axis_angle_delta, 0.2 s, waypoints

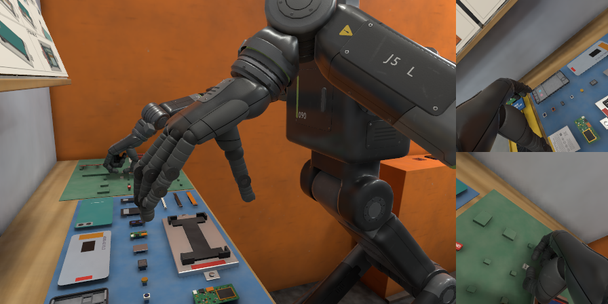R 544 -360 13, 6 -1 -100, 100 -6 6, 4, tips 18 33 106, 18 61 107, 6 43 74, -10 40 66, -22 39 60. L 432 318 186, -1 0 -100, -100 0 1, 96, tips 15 12 123, 21 -106 124, 4 -106 125, -13 -107 122, -28 -104 102. Base. Camera 503 635 316, -30 -93 -23, -95 30 3

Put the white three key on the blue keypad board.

right position: -0.1 0.0 -1.2; rotation: 0.08 -0.01 -1.00 1.4; thumb: 0.0 0.0 0.0; index: 0.0 0.0 0.0; middle: 0.0 0.0 0.0; ring: 0.0 0.0 0.0; little: 0.0 0.0 0.0
left position: -0.1 0.0 0.0; rotation: -0.24 -0.97 0.08 0.2
base: 0.1 0.0 0.0
